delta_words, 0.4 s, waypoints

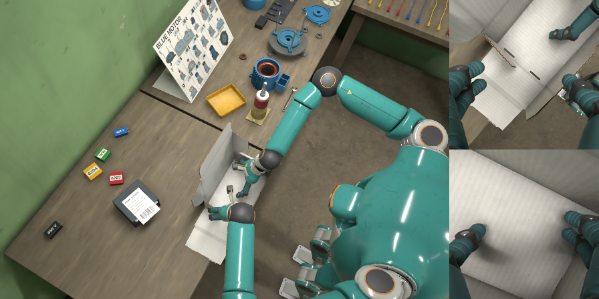R 113 1264 523, -36 93 4, 0 -5 100, 93, tips 0 -56 146, 12 55 146, -12 54 146. L 68 1152 371, -9 93 36, 98 3 17, 92, tips 0 55 145, 12 -54 147, -12 -54 147. Base. Camera 2086, 4 89 46, 100 -5 0

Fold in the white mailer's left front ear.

R right 1 down 18 cw 1 close 1t500500500i500500500m500500500 L right 2 down 53 near 76 tipaway 1 cw 15 tipright 1t500500500i500500500m500500500 B500500500
